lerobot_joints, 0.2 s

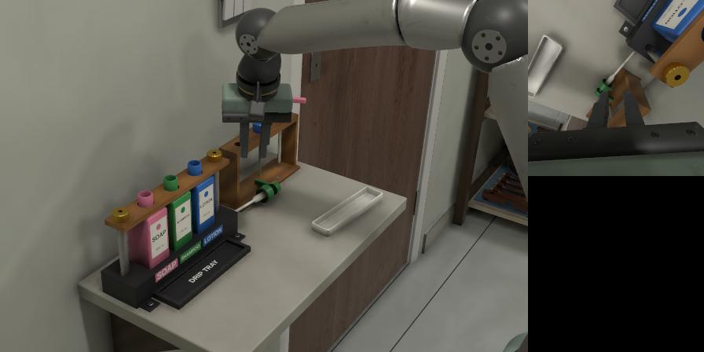R joints -7 22 -6 86 -7 64 55, 603 -6 135, 14 -14 -98, 78 63 2, 20. Torso joints 380. Camera -46 937 742, 48 -72 -50, -83 -56 2
{"j1.pos": -7.2, "j2.pos": 22.2, "j3.pos": -6.2, "j4.pos": 85.7, "j5.pos": -6.6, "j6.pos": 64.4, "j7.pos": 55.5, "grip.pos": 18, "t1.pos": 380.3}

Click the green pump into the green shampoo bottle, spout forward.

{"j1.pos": -2.4, "j2.pos": 19.4, "j3.pos": -4.0, "j4.pos": 95.1, "j5.pos": -8.6, "j6.pos": 50.5, "j7.pos": 37.3, "grip.pos": 18, "t1.pos": 380.2}
